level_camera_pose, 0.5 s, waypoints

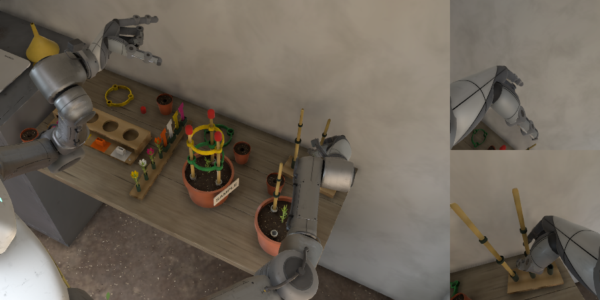R 270 1121 855, -42 71 57, 81 1 59, 20, tips 14 25 134, 16 76 135, 7 47 80, -11 43 71. L -154 710 840, 97 18 15, 15 5 -99, 73, tips 9 10 133, 17 -112 134, 7 -47 80, -11 -44 71. Base. Camera 2041, 0 80 60, 100 0 0
R567780464458571557581501559020t500500500i500500500m500500500r500500500 L461677460597518515515505401073t500500500i500500500m500500500r500500500 B500500500

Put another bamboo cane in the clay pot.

R570781461457571557580501559020t499500500i500499500 L461677460597518516515505401074i500500501
